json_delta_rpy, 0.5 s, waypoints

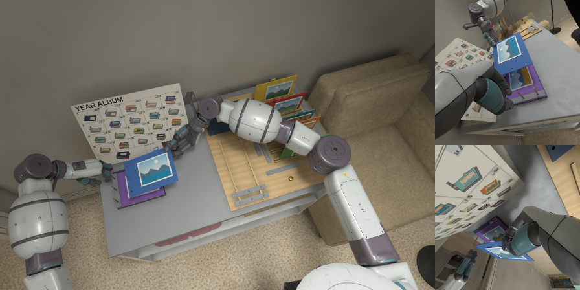R 793 336 142, -39 91 -13, -1 -14 -99, 0, tips 22 49 153, 31 66 154, 7 68 154. L 739 612 106, 0 -3 -100, -31 95 -2, 13, tips 21 -41 154, 30 -74 154, 6 -75 154. Base. Camera 320 239 1080, 43 -9 -90, -22 -98 0

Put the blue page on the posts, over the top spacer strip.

{"right": {"position": {"x": -6.6, "y": 77.8, "z": -24.4}, "rotation": {"roll": 1.2, "pitch": 4.3, "yaw": -0.1}, "thumb": {"thumb_x": 5.9, "thumb_y": 26.0, "thumb_z": -10.0}, "index": {"index_x": -1.3, "index_y": -15.7, "index_z": -7.1}, "middle": {"middle_x": 0.1, "middle_y": -7.9, "middle_z": -3.9}}, "left": {"position": {"x": -7.3, "y": 39.5, "z": 6.5}, "rotation": {"roll": 0.6, "pitch": 0.0, "yaw": 21.0}, "thumb": {"thumb_x": 0.1, "thumb_y": -0.1, "thumb_z": -0.8}, "index": {"index_x": 0.0, "index_y": -0.1, "index_z": 0.0}, "middle": {"middle_x": -0.8, "middle_y": -0.3, "middle_z": 0.6}}, "base": {"forward": 0.1, "left": 0.0, "turn_left": 0.0}}
